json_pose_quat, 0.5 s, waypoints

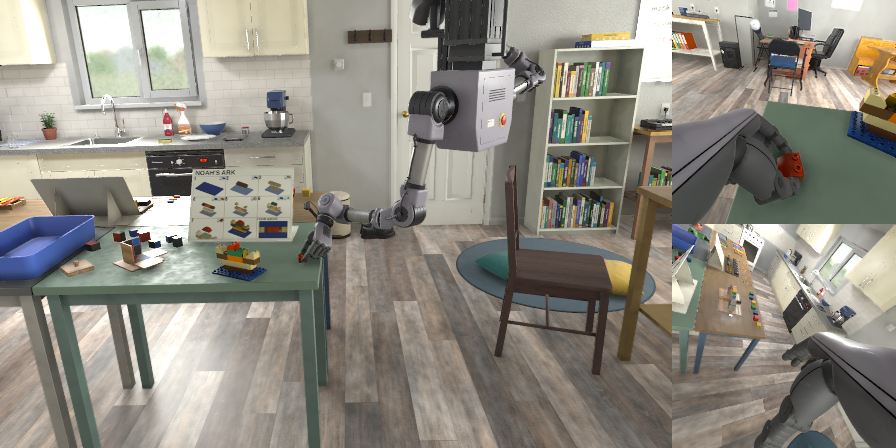R 278 -354 565, 0 0 -100, 100 0 0, 96, tips 15 -12 123, 26 105 124, 5 106 125, -16 106 122, -40 102 103. L 375 478 14, 38 50 -78, 87 -49 11, 16, tips 15 -23 125, 22 -65 126, 5 -43 74, -11 -40 65, -27 -38 59. Base. Camera -793 1610 668, 63 -71 -31, -75 -66 -3
{"right": {"position": [0.278, -0.354, 0.565], "rotation": [0.000, 0.707, 0.707, 0.000], "gripper": 0.096, "thumb": [0.015, -0.012, 0.123], "index": [0.026, 0.105, 0.124], "middle": [0.005, 0.106, 0.125], "ring": [-0.016, 0.106, 0.122], "little": [-0.040, 0.102, 0.103]}, "left": {"position": [0.375, 0.478, 0.014], "rotation": [0.123, -0.806, -0.490, -0.310], "gripper": 0.016, "thumb": [0.015, -0.023, 0.125], "index": [0.022, -0.065, 0.126], "middle": [0.005, -0.043, 0.074], "ring": [-0.011, -0.040, 0.065], "little": [-0.027, -0.038, 0.059]}, "base": [0.000, 0.000, 0.000]}

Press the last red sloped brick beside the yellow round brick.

{"left": {"position": [0.376, 0.481, 0.028], "gripper": 0.001, "thumb": [0.016, -0.036, 0.122], "index": [0.021, -0.053, 0.122], "middle": [0.005, -0.043, 0.068], "ring": [-0.011, -0.040, 0.061], "little": [-0.027, -0.037, 0.055]}, "base": [0.000, -0.001, 0.000]}
